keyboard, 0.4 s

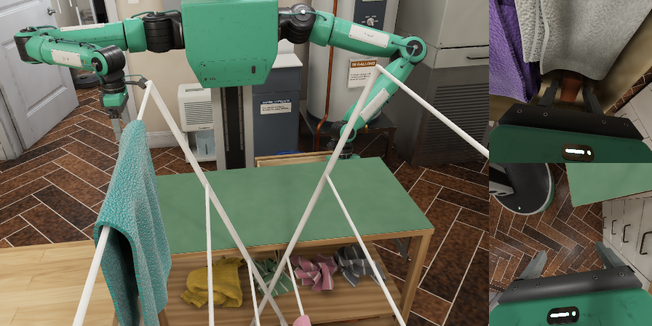R -391 522 1072, -1 100 0, 8 0 -100, 100. L 326 833 1153, 3 95 -30, 100 -1 9, 51. Base. Camera 1531, -2 53 85, 100 4 0

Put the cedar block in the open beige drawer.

L> r6 w1
